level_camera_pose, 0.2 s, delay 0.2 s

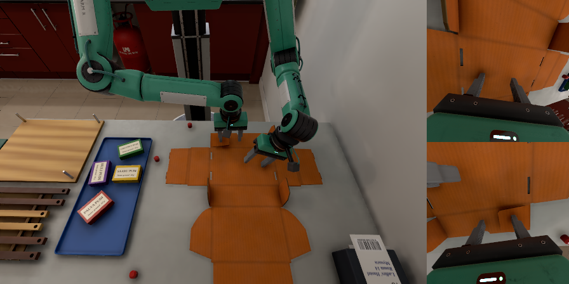R 62 594 446, 6 100 1, -100 6 -1, 60. L 145 592 342, -40 92 0, -92 -40 2, 59. Base. Camera 619, 0 81 58, 100 0 0
R516649362506600501400506499060 L536648336460592500408460502059 B500500500

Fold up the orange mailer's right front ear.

R515647362506600500400506500060 L536650336459591501409458502060
